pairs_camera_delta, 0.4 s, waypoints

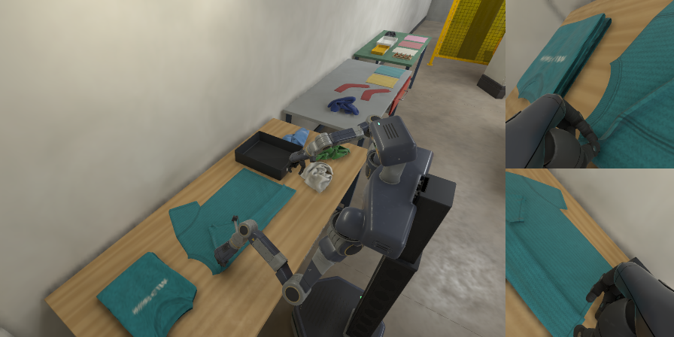R 224 16 1480, 0 76 65, -94 -22 26, 20, tips 15 22 124, 15 71 125, 6 43 75, -10 40 66, -21 39 60. L -132 426 1288, 0 77 64, 94 -22 27, 0, tips 16 -43 122, 17 -53 123, 6 -45 63, -10 -43 56, -22 -42 51. Base. Camera 1987, 0 -77 -64

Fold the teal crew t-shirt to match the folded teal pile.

R: position x=+0 y=+0 z=+0 thumb thumb_x=+0 thumb_y=+0 thumb_z=+0 index index_x=-1 index_y=-1 index_z=+0 middle middle_x=+0 middle_y=+0 middle_z=+0 ring ring_x=+0 ring_y=-1 ring_z=-1 little little_x=+0 little_y=+0 little_z=-1 | L: position x=+7 y=+5 z=-8 rotation rx=+0.0 ry=+3.4 rz=+2.8 thumb thumb_x=+5 thumb_y=-33 thumb_z=-19 index index_x=+6 index_y=+30 index_z=-19 middle middle_x=+0 middle_y=+0 middle_z=+0 ring ring_x=+0 ring_y=+0 ring_z=+0 little little_x=+1 little_y=+0 little_z=+0 | base forward=+0 left=+0 turn_left=+0.0
